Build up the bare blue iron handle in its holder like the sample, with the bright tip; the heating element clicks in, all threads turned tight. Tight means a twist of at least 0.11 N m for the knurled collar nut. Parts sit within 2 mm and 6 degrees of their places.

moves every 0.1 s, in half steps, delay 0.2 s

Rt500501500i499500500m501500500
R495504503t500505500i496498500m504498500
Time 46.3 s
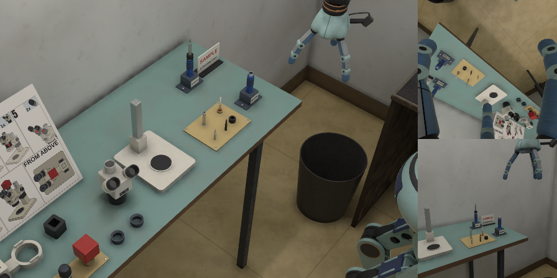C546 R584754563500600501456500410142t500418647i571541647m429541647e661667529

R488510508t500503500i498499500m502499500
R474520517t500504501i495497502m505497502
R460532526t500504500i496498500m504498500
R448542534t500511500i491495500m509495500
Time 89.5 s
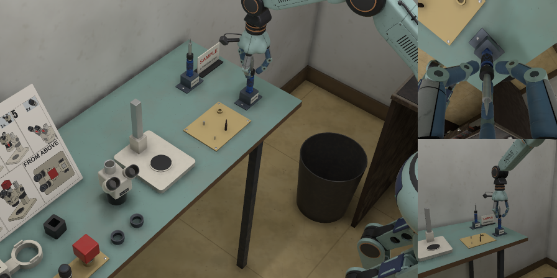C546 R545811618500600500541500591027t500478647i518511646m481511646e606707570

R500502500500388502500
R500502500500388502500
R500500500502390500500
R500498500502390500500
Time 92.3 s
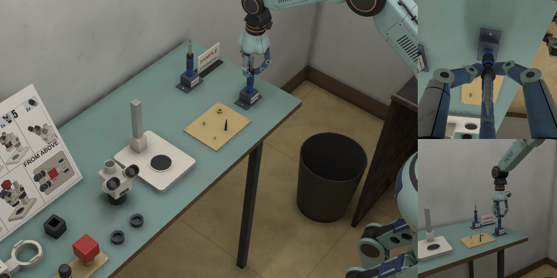C546 R545811618499600501549501413014t500486646i515508646m487508646e606707570

R500500500498602500500
R500500500498604500500
R500500500500604500500
R500500498500604500500
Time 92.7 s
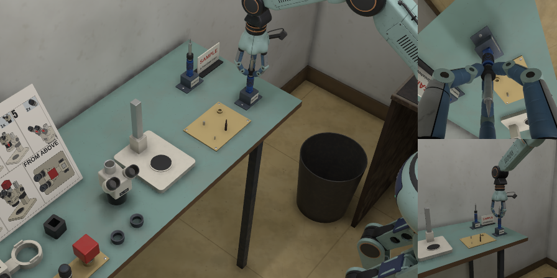C546 R545811618499600500470500405014t500486646i515508646m487508646e606707570

R498500498500602500500
R498500500498606500500
R500500500498604500500
R502500500500602500500
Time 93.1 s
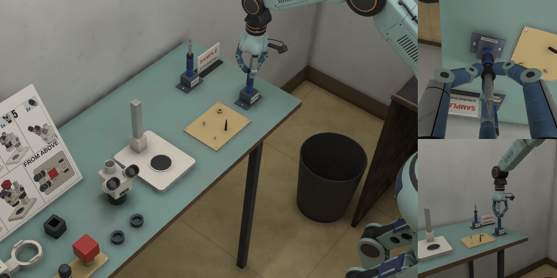C546 R545811618499600501411500454014t500486646i515508646m487508646e606707570

R500500500500602500500
R500498500498602500500
R500500500498604500500
R500500500500604500500t500513494i483492491
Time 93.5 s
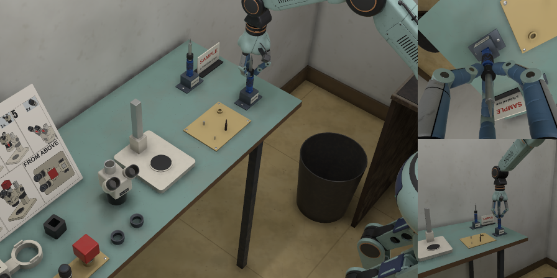C546 R545811618499600501404499530014t500486646i515508646m487508646e606707570

R500500500500606500500
R500500500500604500500
R500500502500604500500
R500500500500604500500
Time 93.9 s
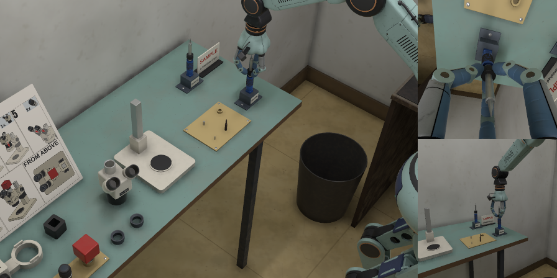C546 R545811618499600501445499583015t500486646i515508646m487508646e606707570

R500500500500602500500
R500500500500606500500
R500500500500606500500
R500500500500602500500
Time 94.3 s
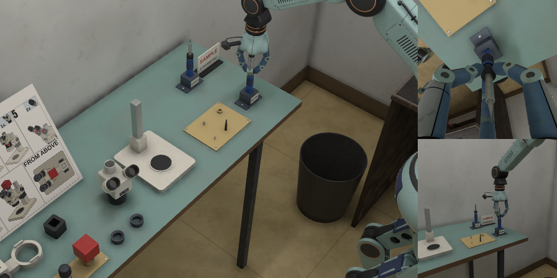C546 R545811618500600501529500596015t500486646i515508646m487508646e606707570

R500500500500604500500i482492490m515490491
R500500500500604500500
R500500500500604500500
R500500500500604500500
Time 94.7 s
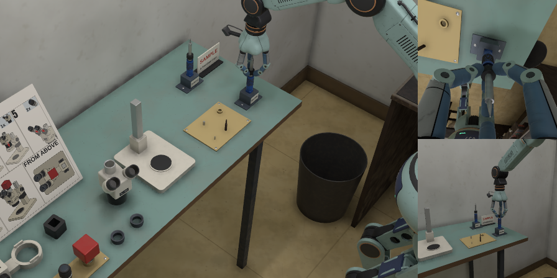C546 R545812618500600500583500556015t500486646i514509646m487508646e606707570

R500500500500600500500t500510495i487493493m512493493
R500500500500580500500t500503499i496498498m504498498
R500500500500556500500t500499500i501500500m499501500
R500500500500510500500t500497500i503502500m498501500
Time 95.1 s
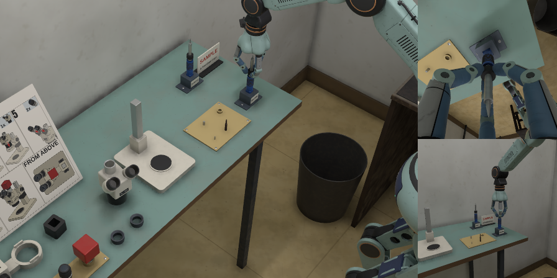C546 R545812618499600500597501475015t500486646i514509646m486507646e606707570

R500500500500462500500t500495500i504502500m496502500
R500500500500424500500i503502500
R500500500500400500500t500496500i501501500
R500500500502392500500
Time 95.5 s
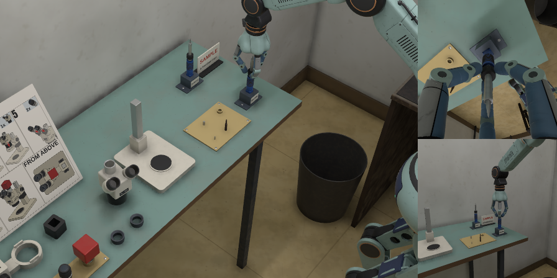C546 R545812618499600500598501480022t500482646i517511646m483509646e606707570

R500500500502388500500t500498500i501500500m499501500
R500500500500388500500
R500500500500390500500
R500500500500392500500
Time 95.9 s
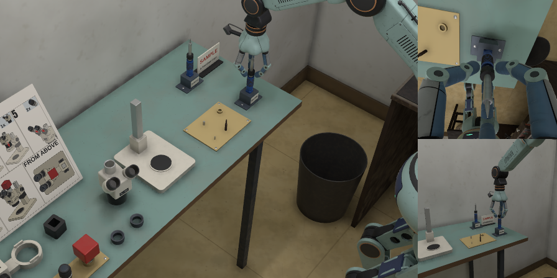C546 R545812618499600501581500558027t500479646i518511646m481511647e606707570

R500500500500390500500
R500500500500388500500
R500500500500390500500
R500500500500390500500
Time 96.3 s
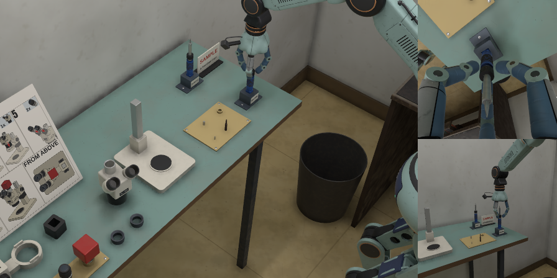C546 R545812618499600501512499599028t500478646i519511646m481511647e606707570

R500500500500388500500
R500500500500388500500
R500500500500390500500
R500500500500390500500
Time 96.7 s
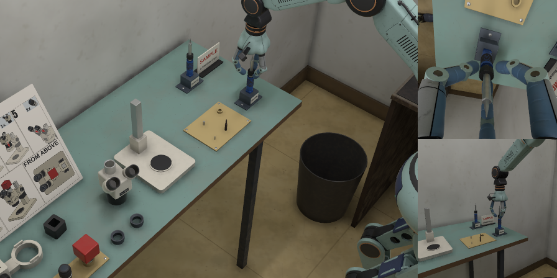C546 R545812618499600501434499575028t500478646i519511646m481511647e606707570

R500500500500388500500
R500500500502390500500
R500500500502388500500
R500500500500390500500
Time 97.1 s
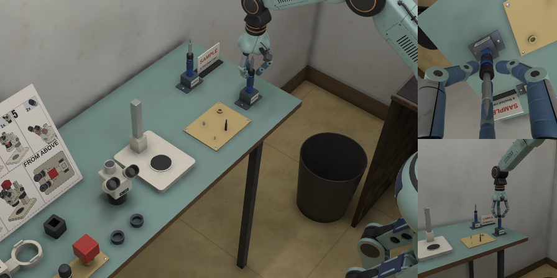C546 R545812618499600500400499502028t500478646i519511646m481511647e606707570

R500500500500388500500
R500500500500388500500
R500500500500390500500
R500500500500390500500
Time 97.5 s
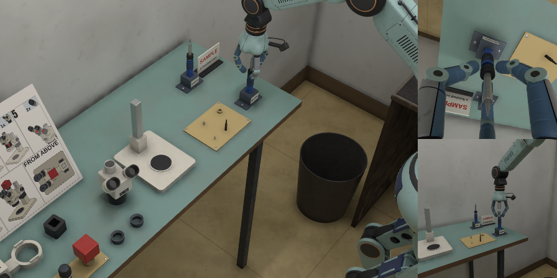C546 R545812618499600501424500434028t500478646i519511646m481511647e606707570

R500500500502390500500
R500500500502388500500
R500500500500392500500t500505500i497498500m504498500
R500500500500412500500
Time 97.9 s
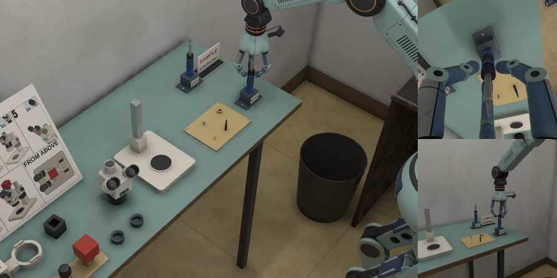C546 R545812618499600501497501400028t500478646i519511646m481511647e606707570

R500500500500436500500t500505500m504498500
R500500500500466500500t500505500i497498500m504497500
R500500500500490500500t500505500i497498500m504497500
Rt500503500i497498500m502499500
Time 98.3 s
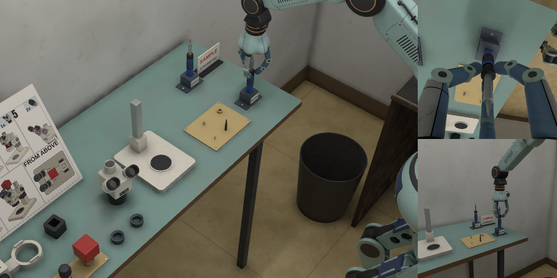C546 R545811618500600500562501421020t500483646i516510646m484509647e606708570

Rt500503498i496498498m505497497
R500502500500504500500t500508495i490494494m512493493
R500502500500524500500t500513493i484490490m518490489
R500500500500548500500t500514493i484490490
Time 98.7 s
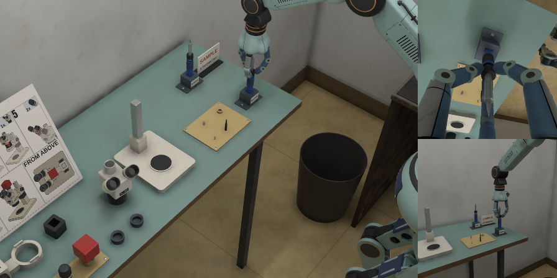C546 R545811618500600500563501422017t500485647i515509647m485508647e606708570

R500500500500576500500i484491491
R500500500500600500500m516490490
R500500500500610500500i483492491
R500500500500612500500
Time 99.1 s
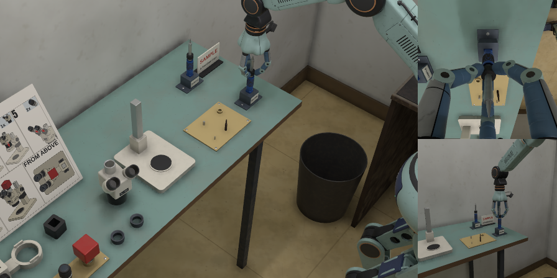C546 R545812618499600501534501406015t500486646i515508646m487508646e606708570

R500500500500612500500
R500500500498612500500
R498500500498612500500
R498500500500610500500
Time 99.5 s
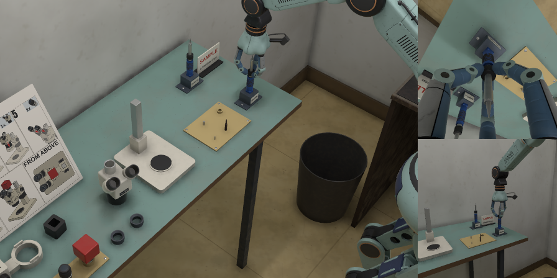C546 R545812618499600501443500417015t500486646i515508646m487508646e606707570

R500500498500610500500
R500500498500612500500
R500500500500610500500m515489490
R500500500498610500500
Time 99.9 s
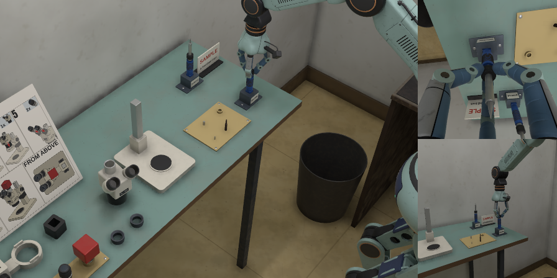C546 R545812618499600501401499487015t500486646i515508646m487508646e606707570

R500500500498610500500
R500500502500612500500
R500500500500610500500
R500500500500610500500
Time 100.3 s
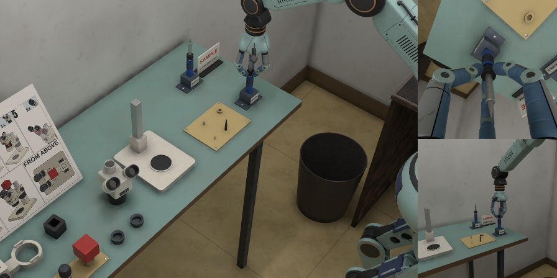C546 R545812618500600500423500564015t500486646i514508646m487507646e606708570

R500500502500612500500
R500500500500612500500
R500500500500612500500
R500500500500612500500
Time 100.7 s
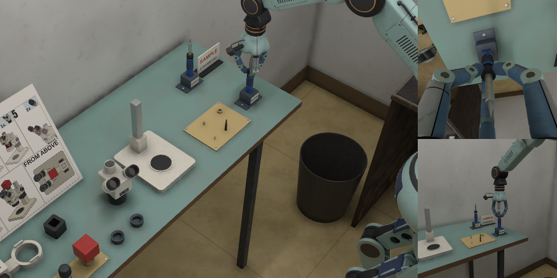C546 R545812618500600500496500600014t500486646i514508646m487507646e606708570

R500500500500610500500
R500500500500610500500
R500500500500612500500
R500500500500610500500
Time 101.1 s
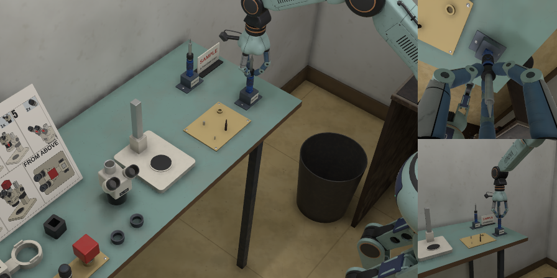C546 R545812618500600500572500570014t500486646i514508646m487507646e606708570

R500500500500612500500
R500500500500606500500t500510495i488493493m512493493
R500500500500588500500t500503498i496498498m504497498
R500500500500558500500t500499500i501501500m499500500
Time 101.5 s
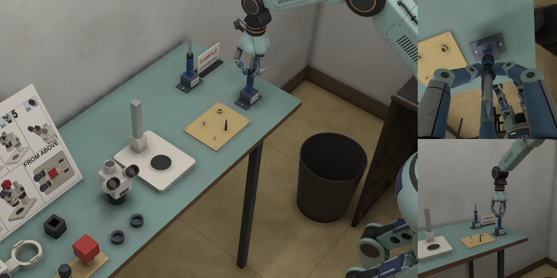C546 R545812618499600500600501494015t500486646i514509646m487507646e606708570

R500500500500512500500t500497500i503502500m497501500
R500500500500468500500t500496500i504502500m496502500
R500500500500430500500i503502500
R500500500500408500500t500496500i501501500
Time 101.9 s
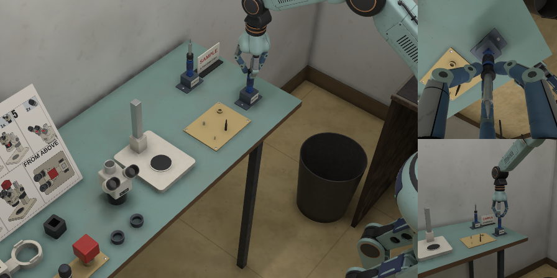C546 R545812618499600500594501466020t500483646i516510646m484509646e606707570

R500500500502400500500
R500500500502398500500m499501500
R500500500500398500500t500499500i500500501
R500500500500398500500
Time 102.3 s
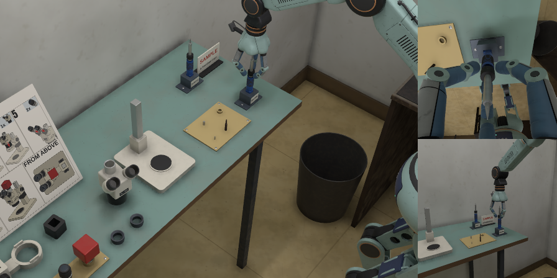C546 R545812618499600501594501534026t500479646i518511646m482510646e606707570

R500500500500398500500
R500500500500396500500
R500500500500398500500
R500500500500398500500
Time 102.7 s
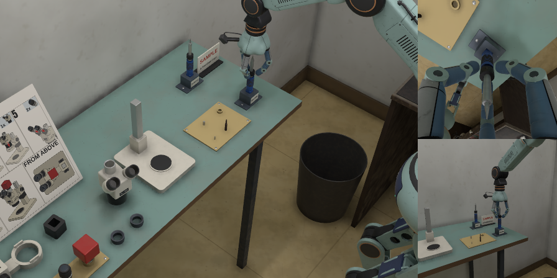C546 R545812618499600500544500590027t500479646i519511647m481511646e606707570

R500500500500400500500
R500500500500396500500
R500500500500396500500
R500500500500396500500
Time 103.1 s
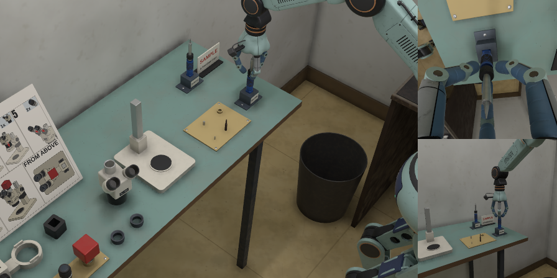C546 R545812618500600500470499595027t500479646i519511647m481511646e606708570

R500500500500398500500
R500500500500398500500
R500500500500398502500
R500500500500398502500
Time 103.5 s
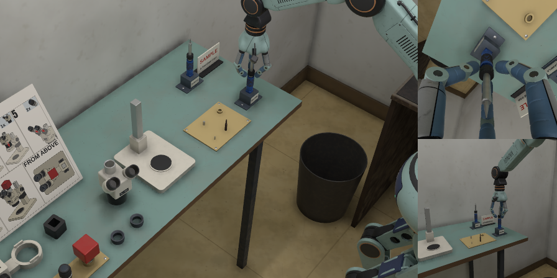C546 R545812618500600500416500554027t500479646i519511647m481511646e606708570

R500500500502398500500
R500500500502400500500
R500500500500396500500
R500500500500400500500t500504500i495497499m504498500
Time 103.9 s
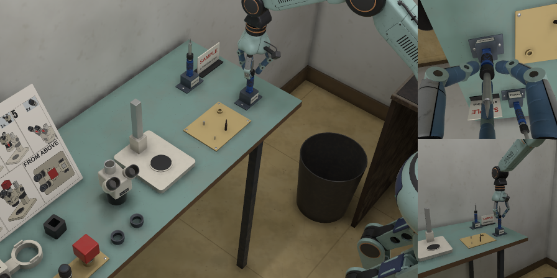C546 R545812618499600501404499472027t500479646i519511647m481511646e606707570

R500500500502418500500
R500500500502442500500t500504500i496497500
R500500500500470500500t500504500i496497500m504498500
R500500500500490500500t500499500i501500500m504498500
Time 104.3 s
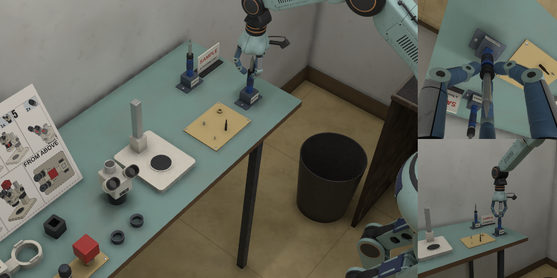C546 R545812618499600501442500418020t500482646i515509646m484509646e606707570

Rm502499500
Rt500505498i493495497m506497497
Rt500511496i487492494m511494494
R500500500500504500500t500508497i490494496m507496496
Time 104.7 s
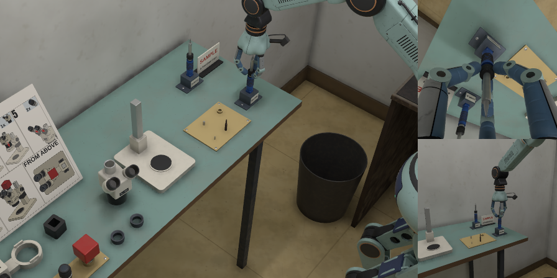C546 R545812618499600501450500414019t500481647i515509647m486508647e606707570

R500500500500522500500t500508497i490494495m508495495
R500500500500546500500t500509496i489492493m510494494
R500500500498576500500t500510496i488492493
R500500500498600500500
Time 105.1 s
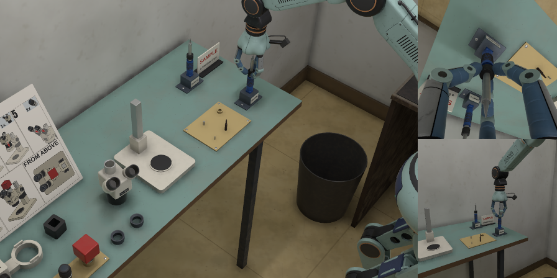C546 R545812618499600501440500420016t500483646i514509647m488508646e606707570

R500500502500608500500t500511495i486491492m511493493
R500500500500612500500t500513494i485490491m513492492
R500500500500614500500t500514493i483489489m514491491
R500500500498612500500
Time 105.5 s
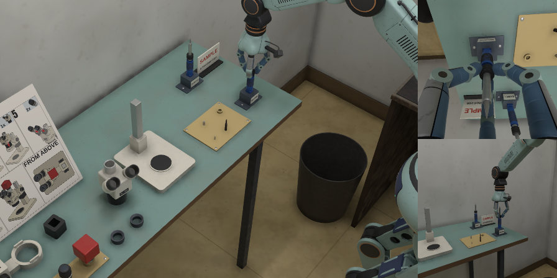C546 R545812618499600501405499470015t500483646i513509646m488508645e606708570

R500500500498608500500
R500500500500606500500i484488490
R500500500500586500500
R500500500500564500500
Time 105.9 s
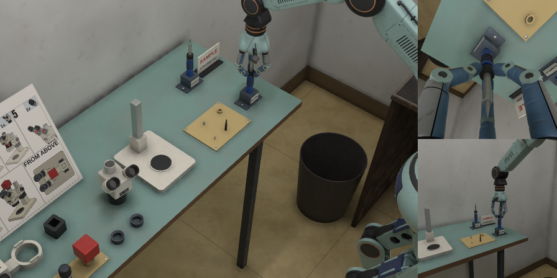C546 R545812618499600500420499560015t500483646i513509646m488507645e606708571

R500500500500556500500t500512494i486490492m511492494
R498498498500552500500t500510496i488492494m507493496
R498500500500552500500t500510495i488492493
R500500500500554500500i487493493m508492495
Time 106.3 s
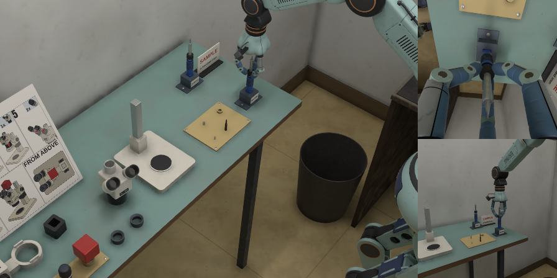C546 R545812618499600501459499591015t500483646i514508646m488508645e606708570

R500500500500554500500i486494493
R500500500500552500500
R500500500500552500500i486496493m507490495
R500500500500554500500i484496492m508489494
